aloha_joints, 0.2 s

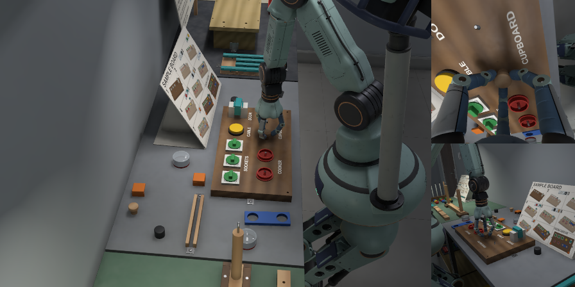R joints 38 26 137 32 11 164, 229 -207 807, 1 0 -100, -59 81 0, 26, tips 0 -22 145, 18 11 145, -18 10 145. Torso joints 258. Base. Camera 251 1262 1982, 8 -76 -64, -99 -11 0
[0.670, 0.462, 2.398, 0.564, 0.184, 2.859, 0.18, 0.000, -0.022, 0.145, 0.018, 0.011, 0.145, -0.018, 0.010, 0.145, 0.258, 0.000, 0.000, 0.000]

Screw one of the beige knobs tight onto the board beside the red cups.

[0.670, 0.462, 2.398, 0.563, 0.184, 2.826, 0.21, 0.000, -0.024, 0.145, 0.020, 0.012, 0.145, -0.020, 0.011, 0.145, 0.258, 0.000, 0.000, 0.000]
